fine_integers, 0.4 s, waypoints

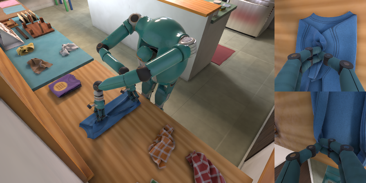R 328 102 819, -2 48 -88, 4 -88 -48, 0, tips 0 -6 142, 12 6 144, -12 5 144. L 619 57 819, 35 26 -90, 8 -97 -25, 0, tips 0 3 142, 12 -6 145, -12 -5 144. Base. Camera 820 680 1761, -44 -50 -74, -75 66 0
32792,10189,81940,-26410,-631,175,0,0,-581,14217,1151,598,14399,-1151,529,14381,61918,5667,81880,-28317,-426,-5323,0,0,337,14180,1152,-623,14485,-1151,-523,14407,0,0,0

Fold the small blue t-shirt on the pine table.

32679,10114,81943,-27145,-547,216,0,0,-985,14322,1151,986,14545,-1152,968,14540,61990,6070,82067,-28955,-508,-5310,1472,0,1809,14624,1152,-1611,14713,-1152,-1619,14712,-10,19,1
